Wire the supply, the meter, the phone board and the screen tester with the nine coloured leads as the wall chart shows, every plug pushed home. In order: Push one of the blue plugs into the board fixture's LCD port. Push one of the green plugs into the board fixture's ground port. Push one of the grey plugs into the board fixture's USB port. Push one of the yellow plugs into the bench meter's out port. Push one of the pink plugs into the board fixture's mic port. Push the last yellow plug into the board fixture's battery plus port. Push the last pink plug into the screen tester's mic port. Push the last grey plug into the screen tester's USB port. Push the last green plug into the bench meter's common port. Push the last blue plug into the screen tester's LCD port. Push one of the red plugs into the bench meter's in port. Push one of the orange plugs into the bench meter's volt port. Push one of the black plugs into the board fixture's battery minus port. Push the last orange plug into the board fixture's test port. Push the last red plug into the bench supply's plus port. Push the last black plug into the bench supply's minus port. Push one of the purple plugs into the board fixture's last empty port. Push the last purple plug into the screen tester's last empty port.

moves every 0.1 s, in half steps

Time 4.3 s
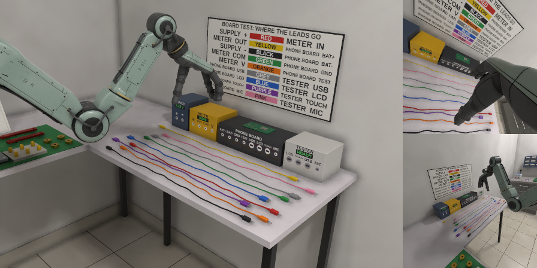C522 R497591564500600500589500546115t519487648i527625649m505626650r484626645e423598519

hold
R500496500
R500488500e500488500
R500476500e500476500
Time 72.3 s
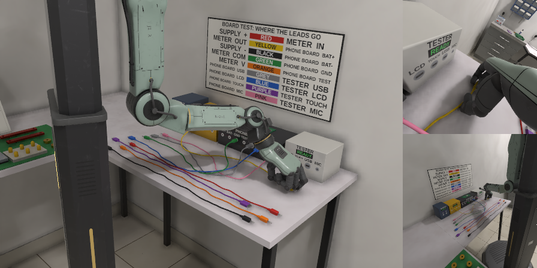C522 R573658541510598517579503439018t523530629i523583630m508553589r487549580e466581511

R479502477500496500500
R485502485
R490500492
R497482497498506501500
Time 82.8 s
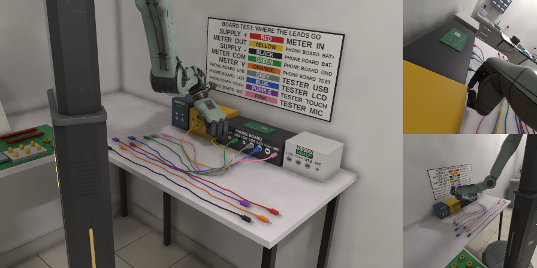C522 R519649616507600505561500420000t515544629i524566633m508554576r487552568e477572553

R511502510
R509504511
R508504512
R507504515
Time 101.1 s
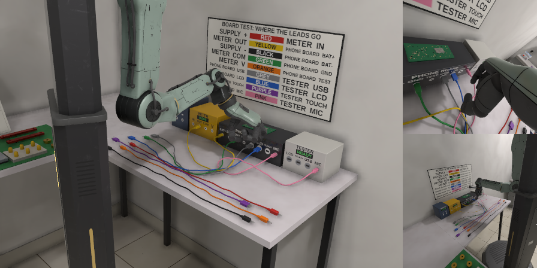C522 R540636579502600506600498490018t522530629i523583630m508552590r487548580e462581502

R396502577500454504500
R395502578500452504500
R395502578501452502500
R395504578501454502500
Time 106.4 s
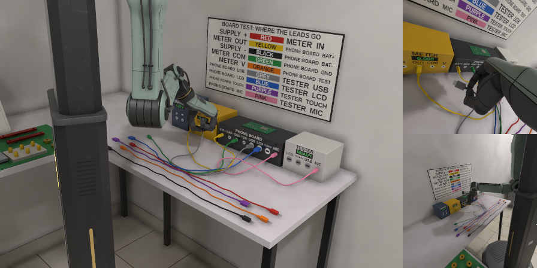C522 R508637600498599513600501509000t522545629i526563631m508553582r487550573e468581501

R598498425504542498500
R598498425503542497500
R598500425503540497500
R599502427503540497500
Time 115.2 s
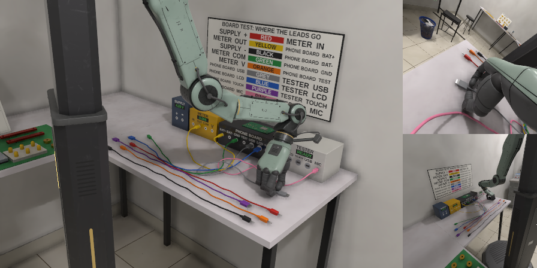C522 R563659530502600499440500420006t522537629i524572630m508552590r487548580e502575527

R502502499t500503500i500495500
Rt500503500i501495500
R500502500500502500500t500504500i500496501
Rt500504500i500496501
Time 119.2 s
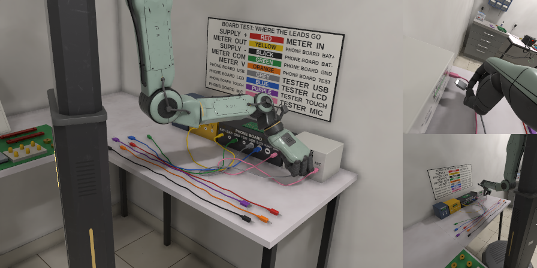C522 R583648543521596518561501421000t522544629i525562631m509553578r487550570e474581515

R515500515475476518500
R517500519471474519500
R514502518473478514500
R510500513484486507500
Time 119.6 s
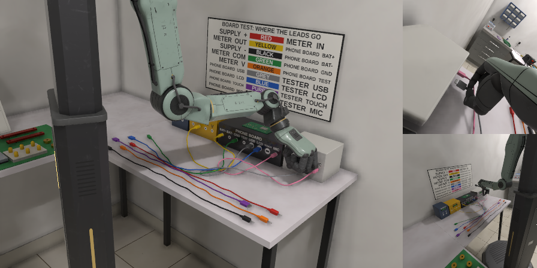C522 R586649546508600501574495433000t522544629i525562631m509553578r487550570e482580520

R508498507
R504498505m500500501
R507498506
R507500506
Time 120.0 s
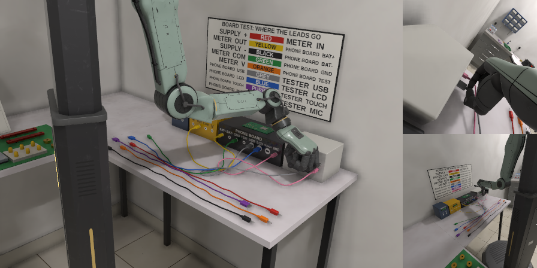C522 R587648547507600498576494435000t522544629i525562631m509553579r487550570e485580522

R507500506
R506500508t502506497i501495497m500501499r500501499
R507498510m500501498
R508498512t502507497i501494497r500501498
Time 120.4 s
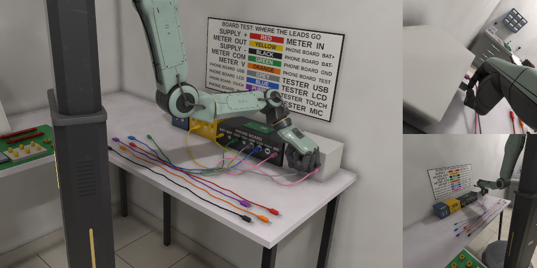C522 R588649548506600498576494435000t521544629i526562631m508554578r487551569e486580522

R511498515t502508496i501493496m500500498
R511498515i501492495
R512496517
R513496520
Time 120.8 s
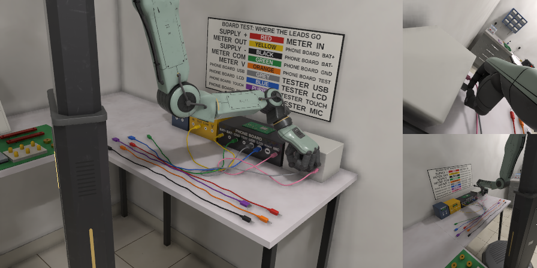C522 R588648549506600498576494435000t520544629i525563631m509554576r487552568e487579523

R515498519
R512500517
R511500515
hold
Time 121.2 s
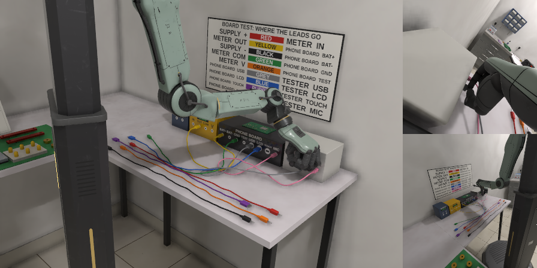C522 R589648550507600498576494435000t521544629i525563631m509554576r487552568e487579524

hold
R507500506t501504498i501496498
R501500497500500500500t501500500i500499500
R498502495t500499500i500501500
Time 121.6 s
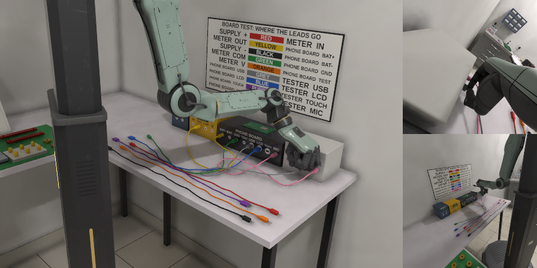C522 R589648550507600498576494435000t521544629i525562631m509554576r487552568e486579523

R495498494
R488474492t499499500i499502500
R477450497500496500500t500498500i500502500
R445446518501490502500t500495500i499508500m500499506r500498505
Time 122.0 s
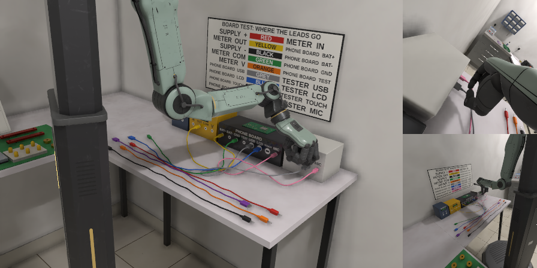C522 R585641549507600499577494436000t521542629i525565631m509554576r487552568e483580521

R413454541501482502500t501493500i499510500m500499507r500499506
R396474556501478502500t501491500i498512500m499500507r500499506
R390494562502476504500t501490500i499511499m499500507r500499506
R389502565502476504500t501492501i499508499m500500506r500499505
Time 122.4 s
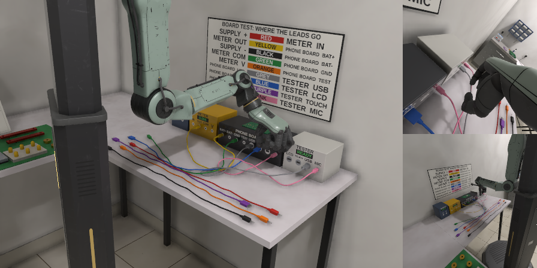C522 R562636561506600500586495450016t522531629i523579630m508553586r487549576e470581513

R390502567502476504500t500496500m500500503r500499504
R390502567502476505500t500500499m500500502
R389502565502476505500
R391502564502474505500r500500501
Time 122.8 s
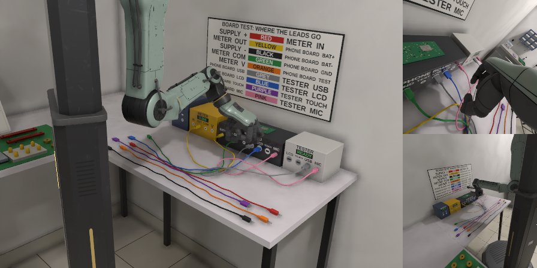C522 R537636576505600502594496466018t522530628i523582630m508553589r487549579e465581505

R395502565502474505500
R394502563502476505500
R394502563502478505500
R393504565501476506500
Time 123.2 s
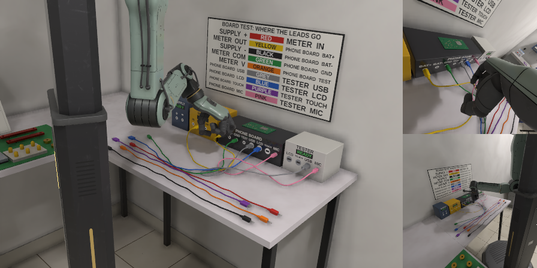C522 R514636590503600503599497483018t522530628i523582630m508553589r487549580e467581503

R390504567501476506500
R390506567501476506500
R390510567501474506500
R390514567501474506500
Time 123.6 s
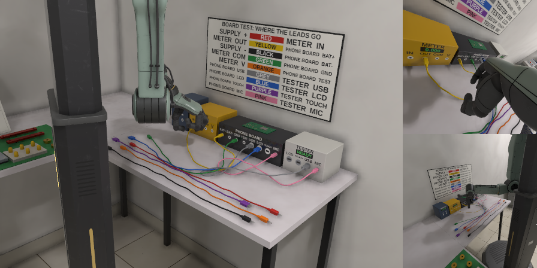C522 R490638604501600503600499502018t522530628i523582630m508553589r487549580e469581511

R390516567501476506500
R392524566501476506500
R393532565501476506500
R408534554501480506500
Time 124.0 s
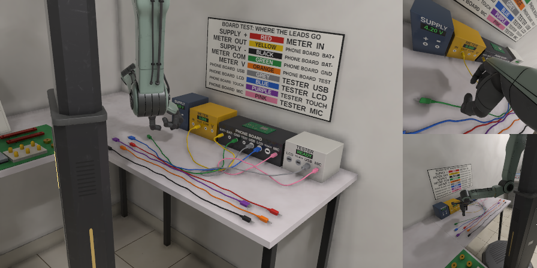C522 R466643618498600503598502520018t522530628i523582630m508553589r487549580e466581523

R427534543500484504500
R450532529502488504500
R467526519502492504500
R483516510
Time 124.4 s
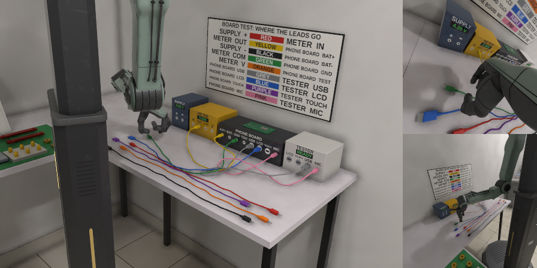C522 R456650624496600502596503527018t522530628i523582630m508553589r487549580e462579531

R493506503501498502500
R498502501
hold
hold
hold
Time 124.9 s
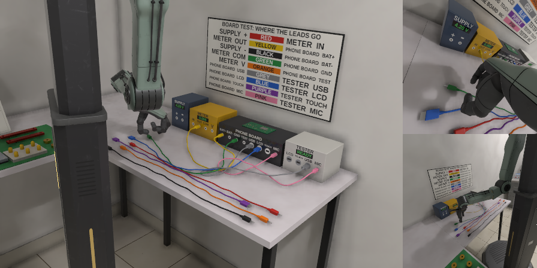C522 R456650624495600503596504528018t522530628i523582630m508553589r487549580e461579531

R494514511504492498500t500502500i500498500
R487528521505482498500t500505500i500496500
R486530522508478499500i500496500
R490528517508480499500i500495500
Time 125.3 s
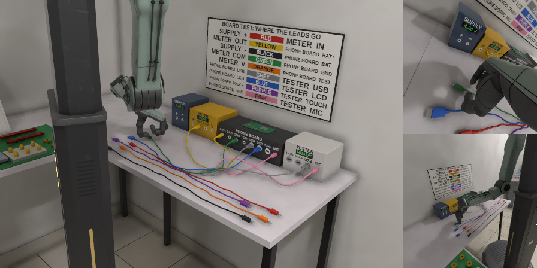C522 R454655628496600506592501538013t522534628i523579630m508553589r487549580e461579531

R495522509t500502500i500495500
R498514501503496501500i500495500
R500508500t500502500i500495500
R500506500t500503500i500495500
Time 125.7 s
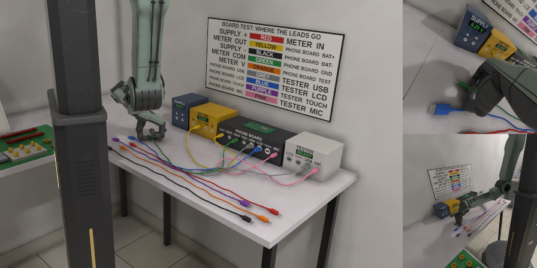C522 R453659629496600508590500543008t522536628i524573630m508553589r487549580e461579531

Rt500503500i500495500
Rt500503500i501495500
Rt500503500i501495500
Rt500504500i501495500
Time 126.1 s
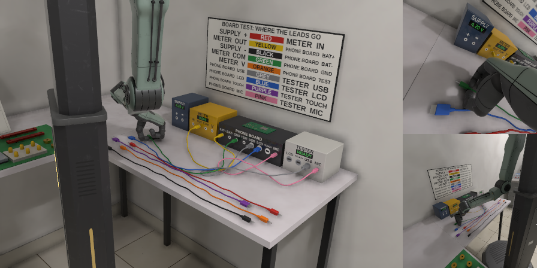C522 R453659629496600508590500543001t522540629i525567630m508553589r487549580e461579531

R500502500t500504500i500495500
Rt500504500
Rt500500499i500499500
Rt501504498i501496498m500500499r500500498
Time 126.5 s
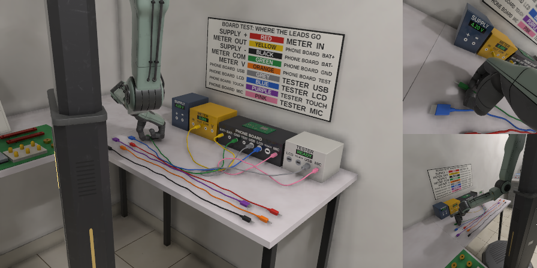C522 R453659629496600508590500543000t522543629i525564631m508553589r487549580e461579531

Rt501507497i501493497m500500496r500500496
R501496497t501508497i501493496
R501488497500502500500m500500496r500500496
R502474499500508500500m500500496r500500497
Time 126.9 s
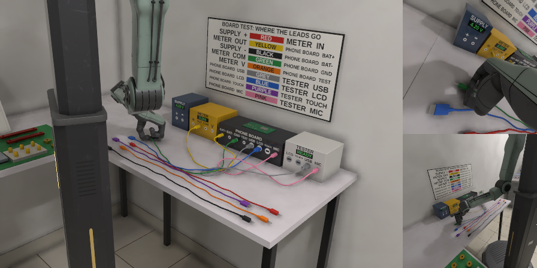C522 R453658629496600508591500542000t522544628i525562630m508553585r487549575e461579531

R503462501503514501500t501504499i501496499m500500496r500500497
R511450500503522503500m500500496r500501497
R521444497503530503500
R535446495503540503500t500505498m500500501r500501500
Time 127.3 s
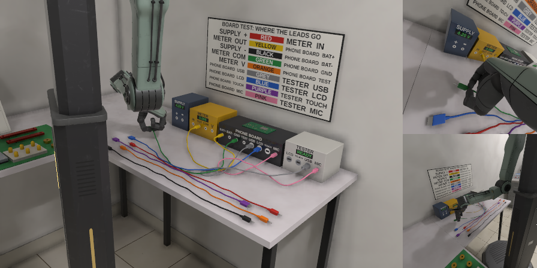C522 R456647629496599511596501527000t522543629i526563631m508553580r487550571e461579531

R548454494504546505500
R554464493506548504500
R558476494506548504500
R560486493505550502500
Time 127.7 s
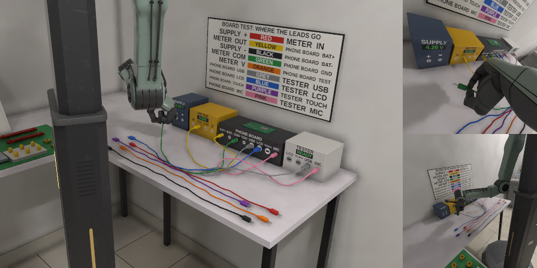C522 R467639628497598517600505492000t522544629i526563632m508553582r487550572e462579534

R560492493505550502500
R558496494506548499500
R558502494506548499500
R558510494506548499500
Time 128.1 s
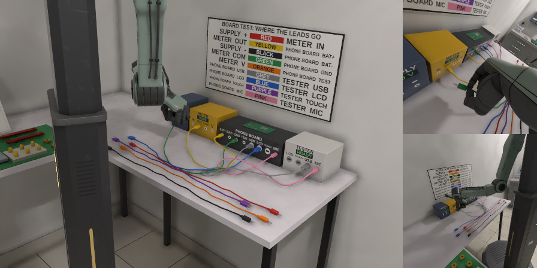C522 R481639626503597522589508456000t522544629i526563632m508553582r487550572e464578539

R557516494506546499500
R550522495505542498500
R543526494505536498500
R533524496504528498500
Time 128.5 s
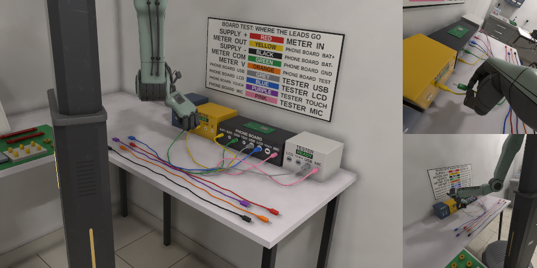C522 R492643625511596525571510430000t522544629i526563632m508553582r487550572e467576545

R525524497504522498500
R519518498502514499500
R512514497500508500500
R506508499502506499500
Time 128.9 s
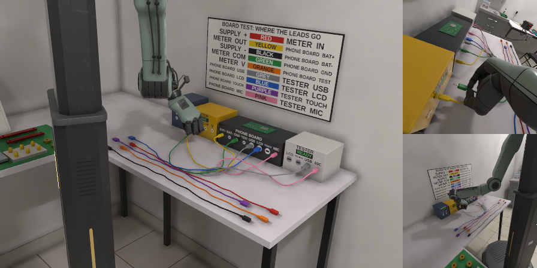C522 R497648625515596525562511422000t522544629i526563632m508553582r487550572e468575548

hold
R502500499
R500500500
R500500500
hold
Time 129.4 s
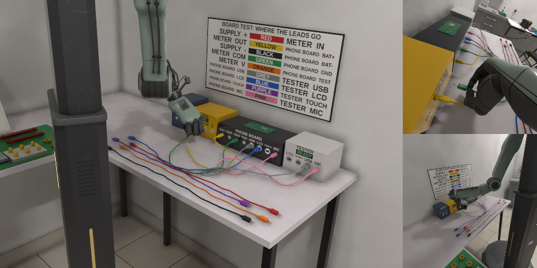C522 R497648625516596525561511421000t522544629i526563632m508553582r487550572e468575548

R501500502498500501500
R505500506493500508500
R511500510488500516500
R512502512486500517500
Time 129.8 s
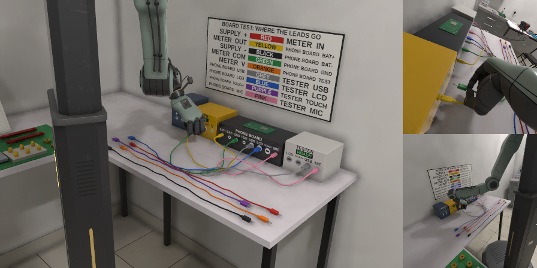C522 R498648626510597520560511421000t522544629i526563632m508553582r487550572e469573552

R512502512487500515500
R509500509492500510500
R508500507
R506498508
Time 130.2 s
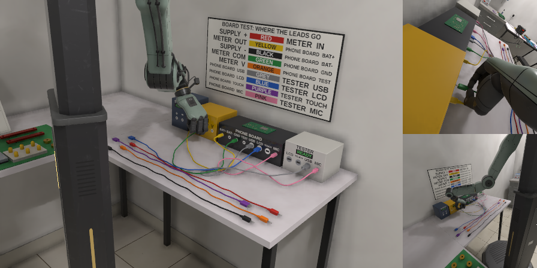C522 R500649628502599514559510420000t522544629i526563632m508553582r487550572e472570559

R508498507
R509498509
R509498511
R510498513t502505498i501495497
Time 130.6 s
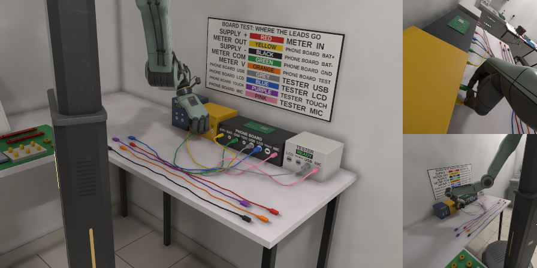C522 R501649629502599514559510420000t521544629i526563632m508553582r487550572e472569561

R511498515t502506497i501494496m500500499r500500499
R511498515i501493496m500500498
R512496517t502507497m500500497r500500498
R513494518i501492495m500501497r500501498
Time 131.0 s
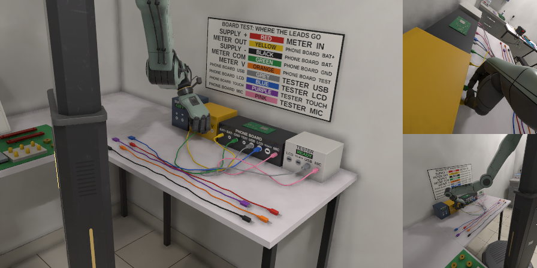C522 R502649631502599513559509420000t520544629i525563632m508553580r487550571e473568563

R513496518
R509496516t503508496m500501498r500501498
hold
hold
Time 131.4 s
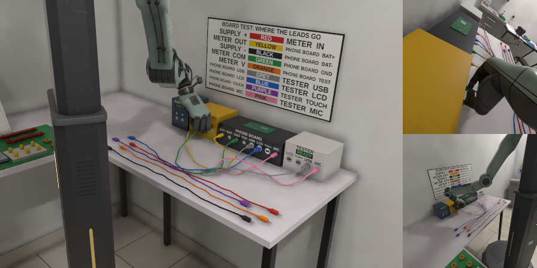C522 R503649631502599513559509420000t520545629i525564632m508554577r487551569e473567564

R505498506m500500499r500500499
R501500497500500500500t503502498i501498496m500499502r500499502
R498500495t502493501i499510499m500496505r500498507
R495494494t502488499i498518500m500499511r500497509
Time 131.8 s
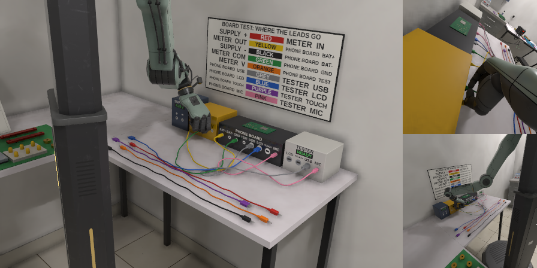C522 R502649631502599513559509420000t521543629i525565629m508552579r487550571e473568562

R491474491500498500500t501487499i498518501m500500509r500499507
R482454488497492499500t500490500m500501507r500499505
R463446486497476499500t500496501r500500503
R445450485496460500500
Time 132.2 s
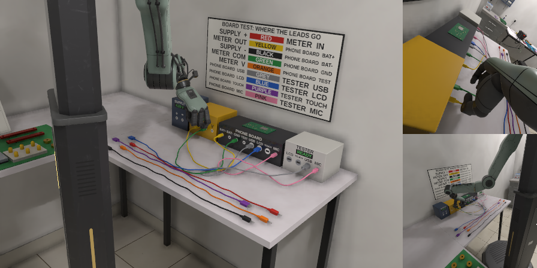C522 R498640629501599513566509425018t522530629i523583630m508552589r487548579e470571556

R439472486496452500500
R440492489497450499500
R443500490497452499500
R442502493496452500500
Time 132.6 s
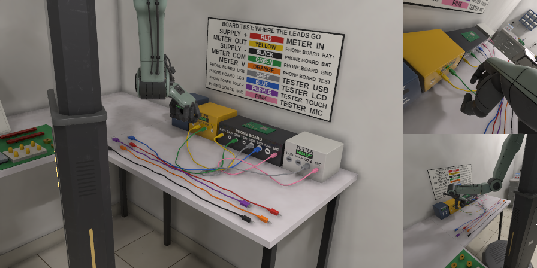C522 R485636626498600510589506454018t522530629i523583630m508552590r487549580e465576545

R441502491497450499500
R441500491497450499500
R443500490497452499500
R444500492499452498500
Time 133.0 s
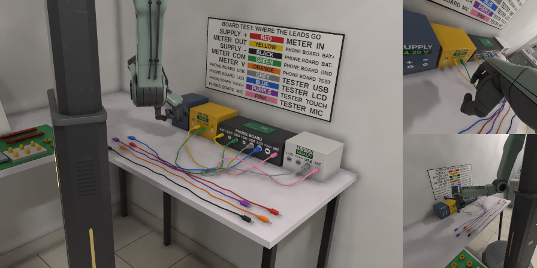C522 R472636624496600506599504490018t522530629i523583630m508552590r487549580e463578536

R444504492499452498500
R444506492499452498500
R442512493499450498500
R442518493499450498500
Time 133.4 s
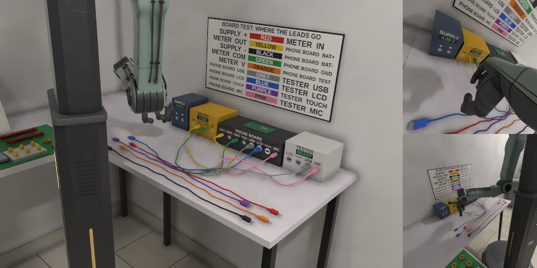C522 R459638622497600503596502528018t522530629i523583630m508552590r487549580e463580527

R444528492500452500500
R444536492500454500500
R453540493500460500500
R463538495500468500500
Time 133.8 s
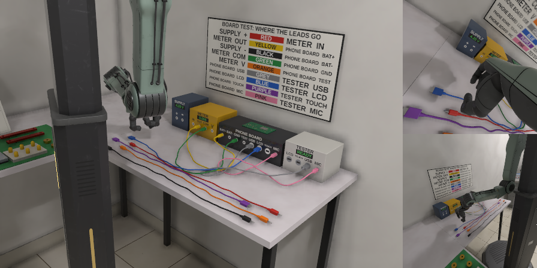C522 R447645620498600501581500559018t522530629i523583630m508552590r487549580e464581521

R472532497500476500500
R481524497500484500500
R490512498501492502500
R497506499
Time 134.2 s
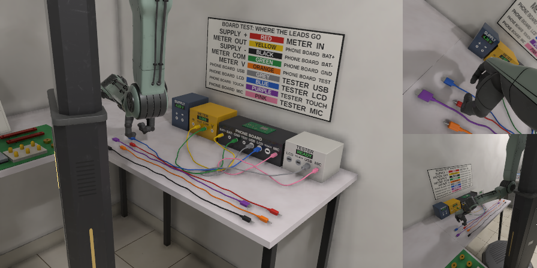C522 R443650620499600501572500569018t522530629i523583630m508552590r487549580e465581520

hold
R500500500500500500500
hold
hold
R489512516t500502500i500498500
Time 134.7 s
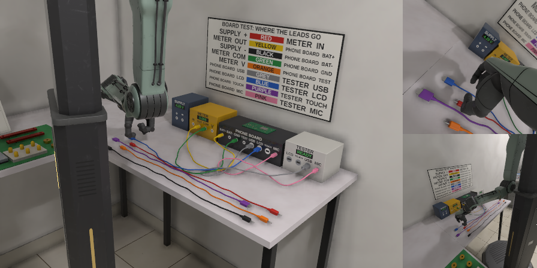C522 R442651620499600501572500570018t522530629i523583630m508552590r487549580e465581520

R478526530t500505500i500495500
R477530532501502502500
R481528526i501495500
R490520513i501495500
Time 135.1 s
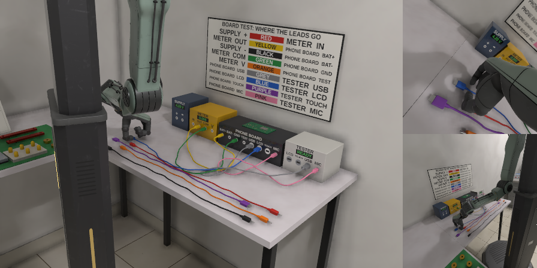C522 R438657626498600501573501569010t523535629i524577630m508552590r487549580e460580528

R499514503t500501499i501495500
R500508500t500502499i500495500
R500504500502500499500t500503500i500495500
Rt500503500i500495500
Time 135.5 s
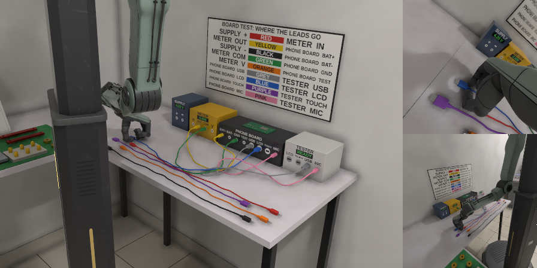C522 R438659627498600502573500569004t522538629i524570630m508552590r487549580e460580529

Rt500503500i501495500
Rt500503500i501495500
Rt500504500i501495500
Rt500504500i500496500
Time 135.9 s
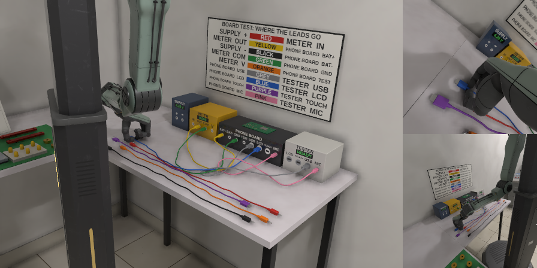C522 R438659627498600502573500569000t523542629i525564630m508552590r487549580e460580528

Rt500504500
Rt500504500
Rt500502499i500498499
Rt500504498i501496498m500500497r500500498
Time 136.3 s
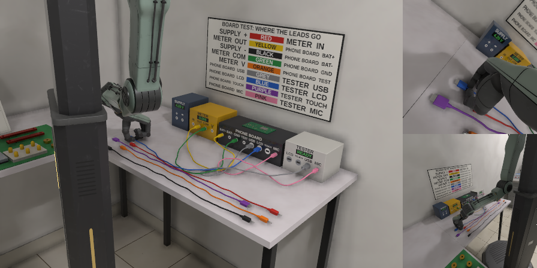C522 R438659627498600502573500569000t522544629i525563631m508552589r487549580e460580528

R500496500m500500496r500500496
R502488499m500500496
R502476499501506502500i501496498m500500497r500500497
R505464496501516502500t501504498m500500497r500501497
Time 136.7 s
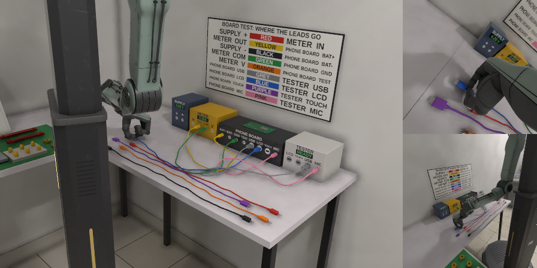C522 R438655626497600503575500566000t522544629i526562630m508552585r487549575e460580528

R517450490503524501500t501505498i501495498m500500497r500501497
R534438483503530503500t501506497m500500496r500501497
R560440467503534503500i501494497r500501497
R584448453503536503500t501508496i501493496m500500497r500501497
